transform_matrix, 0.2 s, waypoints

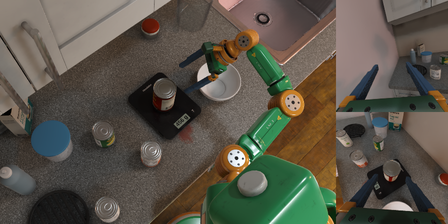R 177 -479 184, 63 13 -76, 21 -98 1, 80. L 318 266 297, 89 -46 -7, -46 -87 -15, 80. Camera 270 44 1102, -4 -40 -92, -100 -5 7
right matrix: 0.746 0.207 0.633 0.177 0.162 -0.978 0.129 -0.479 0.646 0.006 -0.763 0.184; gripper: 0.080
left matrix: -0.006 -0.464 0.886 0.318 -0.161 -0.874 -0.459 0.266 0.987 -0.146 -0.070 0.297; gripper: 0.080

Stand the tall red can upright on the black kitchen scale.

done
